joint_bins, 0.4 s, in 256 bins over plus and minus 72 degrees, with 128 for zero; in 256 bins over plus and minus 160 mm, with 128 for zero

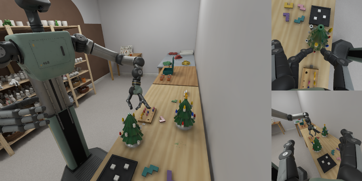R joints 21 64 -7 94 -63 50 132, 533 -280 493, 22 97 -11, 97 -23 -3, 126, tips 0 -75 145, 23 74 147, 0 74 147, -23 74 147. L joints 44 46 -45 89 -73 -6 131, 572 184 231, 16 -53 -83, -96 -28 0, 20, tips 0 20 145, 23 -99 133, 0 -18 147, -23 -98 133. Torso joints 925. Base. Camera 1010 -387 688, -53 73 -42, 83 55 -9

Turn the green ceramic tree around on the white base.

128 128 129 129 128 128 129 255 128 128 128 128 128 128 128 128 128 128 128 128 151 122 105 109 122 149 103 49 128 130 128 128 129 129 128 125 128 128 127 127 127 128 128 128
